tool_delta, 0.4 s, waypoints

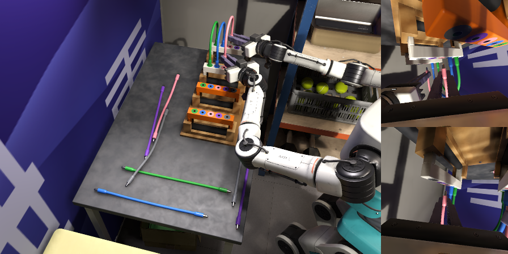R 188 941 1304, -62 25 74, -77 0 -64, 13. L 148 941 1158, -37 26 89, -92 0 -39, 13. Base. Camera 1120, 0 77 64, 100 0 0

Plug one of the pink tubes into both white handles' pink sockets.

R508501503500500500487 L509500502500500500487
